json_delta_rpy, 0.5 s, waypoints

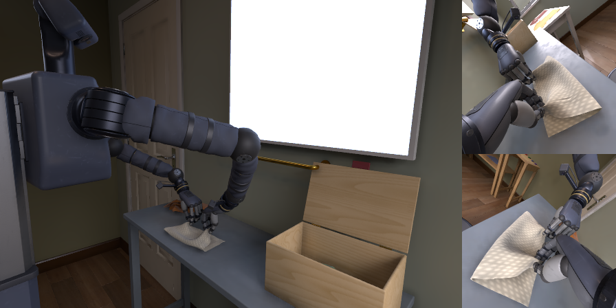R 507 -112 30, 0 11 -99, 6 99 11, 1, tips 16 43 122, 20 58 124, 4 59 125, -13 54 122, -28 57 109. L 517 15 30, -1 -10 -99, 6 99 -10, 0, tips 16 -44 122, 21 -57 125, 4 -52 123, -13 -51 122, -28 -53 109. Camera -224 -815 506, 77 62 -15, 63 -77 1

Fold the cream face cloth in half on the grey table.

{"right": {"position": {"x": 0.4, "y": -7.6, "z": 3.5}, "rotation": {"roll": -0.3, "pitch": 0.2, "yaw": 0.0}, "grip": 0.22, "thumb": {"thumb_x": -0.6, "thumb_y": -16.0, "thumb_z": 3.1}, "index": {"index_x": 0.6, "index_y": 8.9, "index_z": 1.2}, "middle": {"middle_x": -0.1, "middle_y": 7.3, "middle_z": 1.2}, "ring": {"ring_x": 0.0, "ring_y": 12.3, "ring_z": -0.1}, "little": {"little_x": 0.1, "little_y": 10.7, "little_z": 0.0}}, "left": {"position": {"x": 0.9, "y": 6.7, "z": 2.7}, "grip": 0.19, "thumb": {"thumb_x": -0.5, "thumb_y": 16.6, "thumb_z": 3.1}, "index": {"index_x": -0.5, "index_y": -8.8, "index_z": 0.5}, "middle": {"middle_x": 0.0, "middle_y": -13.4, "middle_z": 2.7}, "ring": {"ring_x": 0.0, "ring_y": -12.7, "ring_z": -0.1}, "little": {"little_x": 0.0, "little_y": -12.7, "little_z": 0.0}}}
